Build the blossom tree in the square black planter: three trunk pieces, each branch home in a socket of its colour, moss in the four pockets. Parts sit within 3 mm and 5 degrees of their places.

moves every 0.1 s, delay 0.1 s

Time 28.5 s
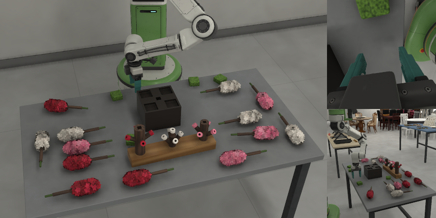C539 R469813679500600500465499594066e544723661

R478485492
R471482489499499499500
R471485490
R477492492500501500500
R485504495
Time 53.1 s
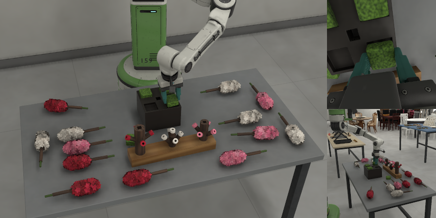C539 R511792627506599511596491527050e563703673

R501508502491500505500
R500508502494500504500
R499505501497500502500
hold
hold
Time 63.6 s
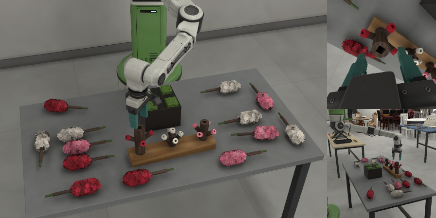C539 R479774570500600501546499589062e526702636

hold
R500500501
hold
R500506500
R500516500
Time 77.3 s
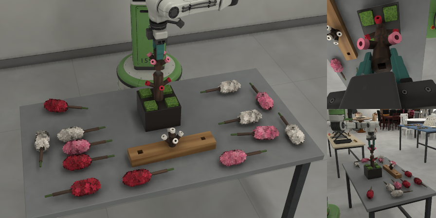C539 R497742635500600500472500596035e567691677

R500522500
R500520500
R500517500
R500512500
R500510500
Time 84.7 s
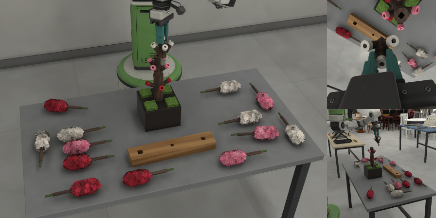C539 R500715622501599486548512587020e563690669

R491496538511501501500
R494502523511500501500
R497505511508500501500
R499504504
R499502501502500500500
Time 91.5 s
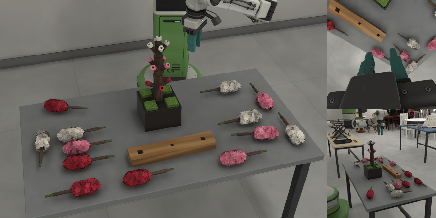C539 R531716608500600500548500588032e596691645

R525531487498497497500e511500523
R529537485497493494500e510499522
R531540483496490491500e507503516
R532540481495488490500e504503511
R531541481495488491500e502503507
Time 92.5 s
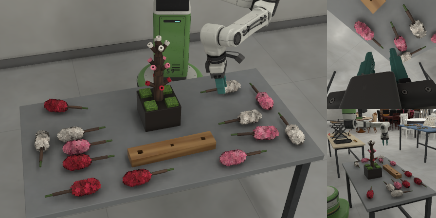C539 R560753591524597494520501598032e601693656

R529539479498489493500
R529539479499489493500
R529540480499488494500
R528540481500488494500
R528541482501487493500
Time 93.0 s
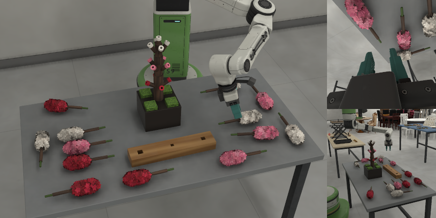C539 R576774580536593498500502600032e597703650

R527541483501486492500
R525542486502485492500
R521541491502488494500
R516539495502491495500
R510530498501495497500
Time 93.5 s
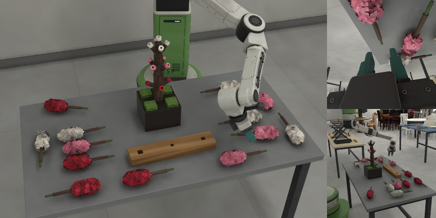C539 R590798572547587512475500597032e584716638

R505520499
R502510500
hold
hold
hold
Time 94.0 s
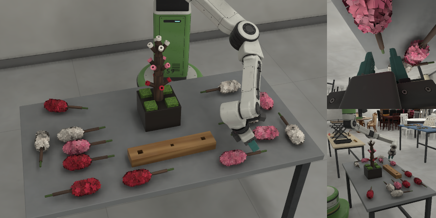C539 R593806572548586514472500596032e581719636

hold
R503510501
R506521502
R507526502
R506524502499500500474
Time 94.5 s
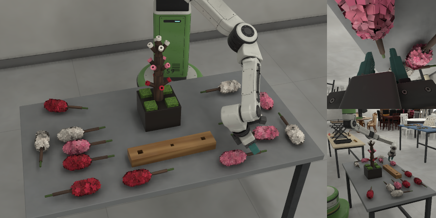C539 R594812573548586514472500596032e580721636

R506519502
R504514502
R502507500
hold
hold
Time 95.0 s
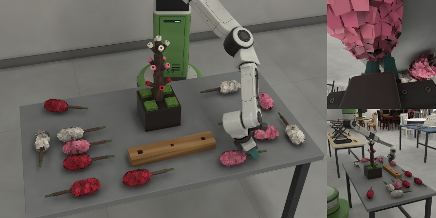C539 R596819573548586514472500596012e576725636

hold
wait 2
R500490500
R499479501
R496467503
R492460507
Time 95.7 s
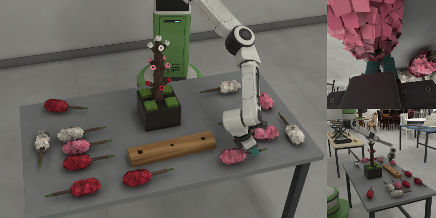C539 R596815573548586513472501596012e578723637

R484455510501500502500e521478511
R477453513502500504500
R471454514506500508500
R468456514509499512500
R465458513511499515500
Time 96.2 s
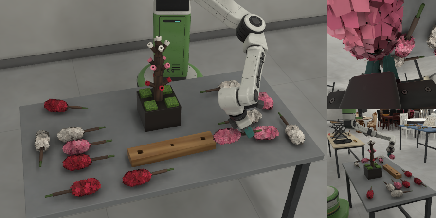C539 R587793578544589516473496596012e588713643

R463460513511500517500e505482496
R460460513511500518500e504472489
R458459512511499517500e503465486
R455460511511498517500e500465485
R453462511510498516500e498466485
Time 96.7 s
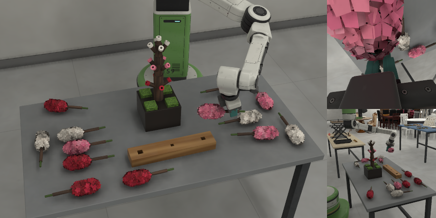C539 R568772585518593533477472593012e591702640

R451463511510498516500e496472486
R450464510509498515500e494486488
R449466510509498515500e492495488
R447468510509498515500e491499488
R446471511508498515500e491499488
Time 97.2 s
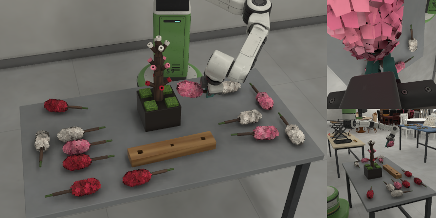C539 R543753591492588548485452586012e589690633

R446474512508497514500e491500489
R445477513508497514500e490500488
R444480514508496515500e491507491
R444483517507496515500e492515494
R444486520507495515500e492524497
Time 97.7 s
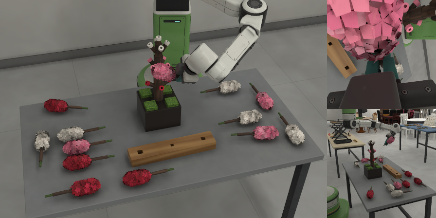C539 R515740597469575559495437578012e584691627

R445492525507494516500
R449496528506494517500
R458502529503493517500
R470505528501493515500
R484507522500494510500
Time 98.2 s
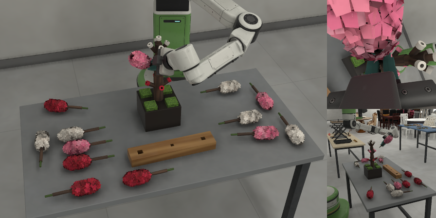C539 R488736610445557561507430571012e581707630

R493507515500497505500
R498505508
R500502503
hold
hold
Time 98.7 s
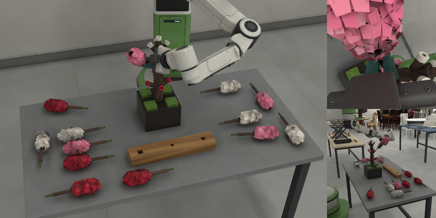C539 R484739617437551558510431571012e583716637

hold
R502502503
R503505507
R504507508
R503508507
R502505504
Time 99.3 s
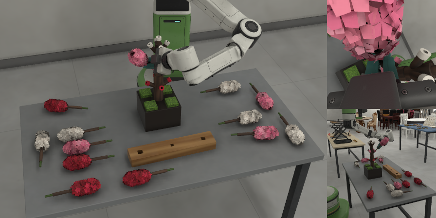C539 R485741619437551558510431571012e584718639

hold
R500501501
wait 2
R501504503
R503508506
R504510507500500500500
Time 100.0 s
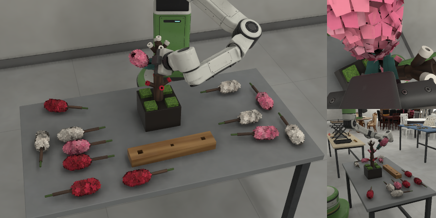C539 R486743620437551558510430571012e584719641

R504510507
R503509506
R502508505
hold
R501504502
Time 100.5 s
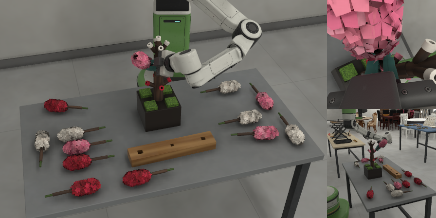C539 R487746623436550559510430571012e585721644

hold
hold
hold
R500502501500500499520
R500500500
R500500499
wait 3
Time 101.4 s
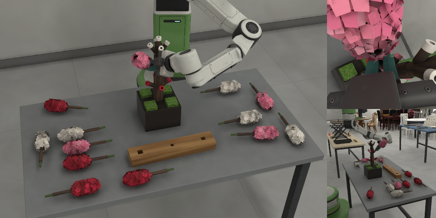C539 R487746623437550559509430570012e585721644

hold
hold
hold
hold
R507493494
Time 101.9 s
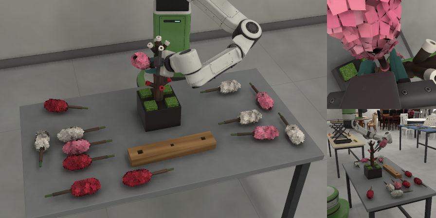C539 R487746623437550559509430571032e585721644

R515488487e505487497
R520491484499499498500
R523499485497499495500
R529508483494499491500
R535516480492499486500e511476499
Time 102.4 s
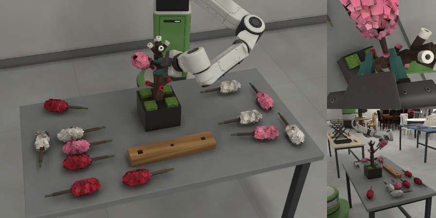C539 R496744616438555556505432573032e588716644

R535522474490499483500e508473494
R532523468489499483500e503474488
R522521461489499483500e495475479
R512520456489499483500
R500519452488499483500
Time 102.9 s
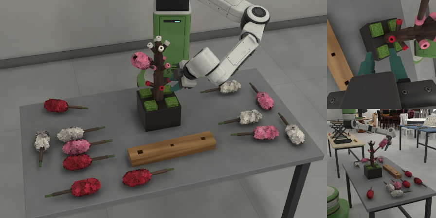C539 R512755597460581542484449584032e588701636

R492519450488499483500e474481462
R485521449487499483500e467483459
R481524450487499484500e461487459
R478528453487499484500
R477532456487499484500
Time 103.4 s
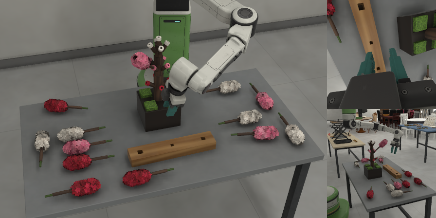C539 R506766574483596524472472592032e575695620

R479537460487499484500
R483540464487499484500
R487542470487498484500e454506479
R490542475486498484500
R495540480486499484500
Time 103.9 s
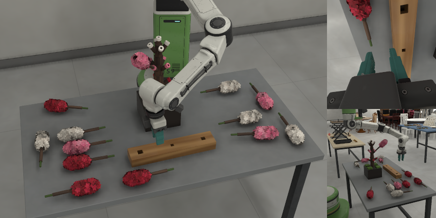C539 R497785555511599502466502594032e551696605

R498537484487499484500
R502533488488499485500
R503529492488499487500
R504522495491500490500
R503516498495500494500e484507499
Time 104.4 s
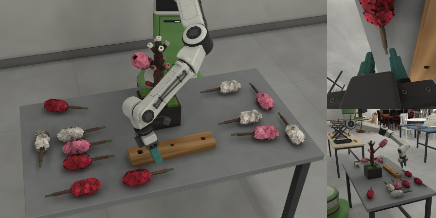C539 R498802547536591482469530590032e533703601

R502509499
R500503500499500499500
hold
hold
hold
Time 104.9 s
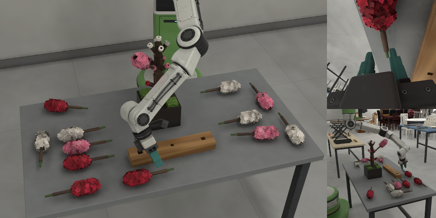C539 R498806547540589479471534589032e528705600

R503511499
R505522498
R506527498
R505524498500500500475
R504519498
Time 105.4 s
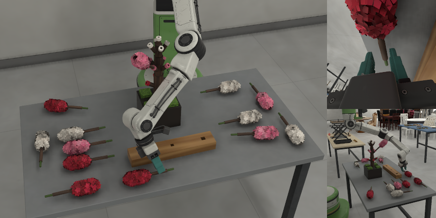C539 R500814546540589479470534589032e526710602

R503514499
R502507499
hold
hold
hold
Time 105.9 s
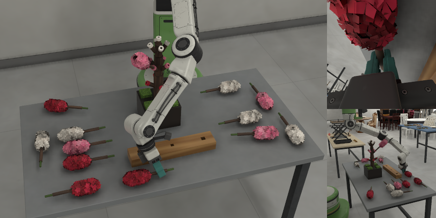C539 R501819546540589479470534589012e524715604

hold
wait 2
R500490500
R500481500500500501500e510483495
R499476502498498505500
R498478504496495509500
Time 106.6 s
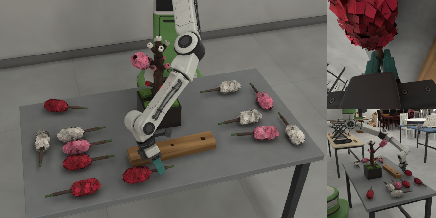C539 R501814546539590479470534589012e526712603

R498481506495494514500
R497483507495493516500
R497483510495493517500
R497482513495494518500
R498480515495494519500e545491516
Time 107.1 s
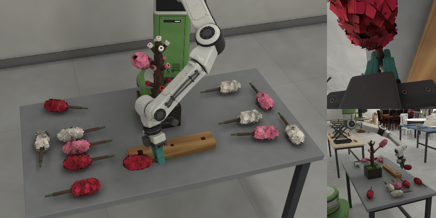C539 R500805550518595473451532581012e544705604

R499479518496494519500
R498477522497495518500
R499475525497495518500
R500474528497495519500
R501474529498496519500e544499536
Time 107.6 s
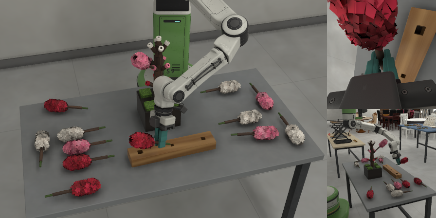C539 R499793561489594467435518574012e568701615

R501474532499497519500e541500539
R501474534500497519500e539502543
R502474535501497520500e537503547
R503475534502497520500e532504548
R504477534503498520500e528503548
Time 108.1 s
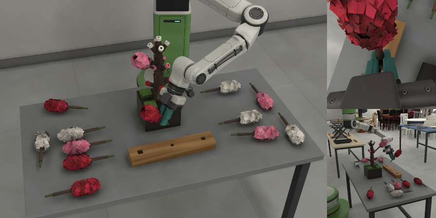C539 R500779578460584464428495569012e589702636

R503479534504498519500
R504481531505498519500
R504482528506498519500
R504484525507498518500
R502486522509498517500
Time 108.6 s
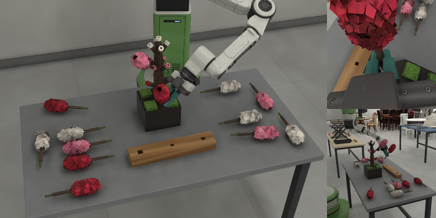C539 R502769594435569469432465564012e600705662

R501488518510498517500
R501490516512498516500
R500493514513497514500
R499496513514497513500
R498499513514497511500
